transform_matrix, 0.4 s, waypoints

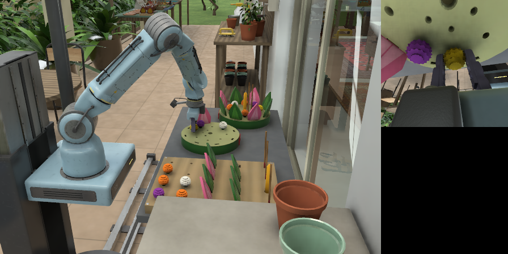R 409 321 34, -2 0 -100, 0 -100 0, 31. Base. Camera 576 -1049 629, -12 91 -40, 99 13 -1
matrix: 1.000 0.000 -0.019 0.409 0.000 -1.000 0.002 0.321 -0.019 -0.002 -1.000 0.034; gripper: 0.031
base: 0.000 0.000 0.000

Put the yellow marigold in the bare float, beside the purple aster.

matrix: 1.000 0.000 -0.018 0.409 0.000 -1.000 0.003 0.322 -0.018 -0.003 -1.000 0.031; gripper: 0.047
